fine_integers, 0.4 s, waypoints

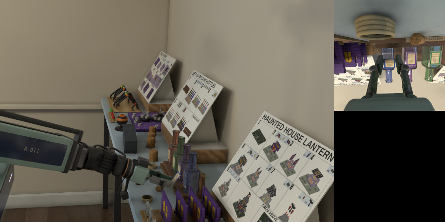R 627 258 860, 94 0 -35, 0 100 0, 32. Base. Camera 315 -989 1429, 22 94 -25, 98 -21 5
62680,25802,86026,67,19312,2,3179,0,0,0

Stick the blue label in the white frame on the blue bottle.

64191,25122,85983,28,19177,-27,2967,1,28,0
